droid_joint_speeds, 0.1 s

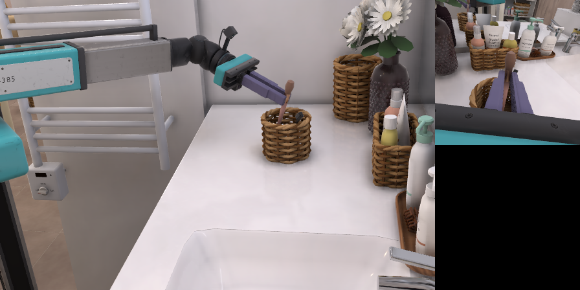R joints -91 84 207 -70 -70 89, 271 809 157, 88 32 -35, 34 -94 0, 13. Torso joints 700. Camera 1232 9 613, -77 48 -42, 56 83 -8

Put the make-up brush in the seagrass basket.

[0.00, -0.08, 0.010, -0.03, 0.03, 0.07, 1.00, 0.000]
